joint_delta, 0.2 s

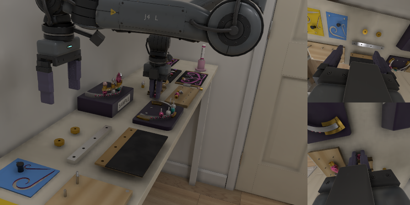R joints 16 31 -52 77 -52 -49 6, 345 -209 834, 0 0 -100, 100 0 0, 14. L joints -1 0 4 99 -2 -98 -2, 426 269 991, 0 0 -100, 0 -100 0, 94. Torso joints 677. Base. Camera 29 817 1247, 27 -88 -38, -94 -33 8

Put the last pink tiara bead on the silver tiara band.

R499504502515487494505487
